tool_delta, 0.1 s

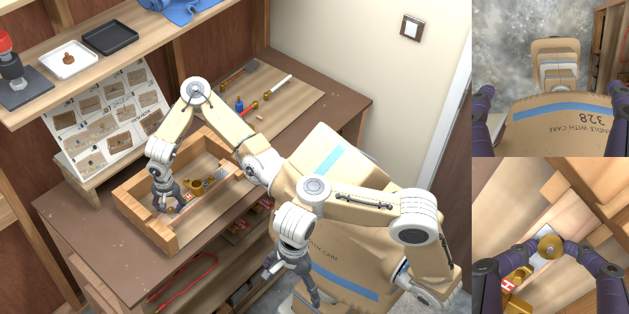R -282 1376 1026, 0 100 0, -100 0 4, 25, tips 0 -21 146, 0 21 147. L 80 1051 569, 0 100 0, -71 0 71, 126, tips 0 75 146, 0 -74 147. Base. Camera 1446, -3 74 68, 100 4 0

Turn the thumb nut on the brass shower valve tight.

R500500500500500500509t500494500i500505500 L500500500 B500500500
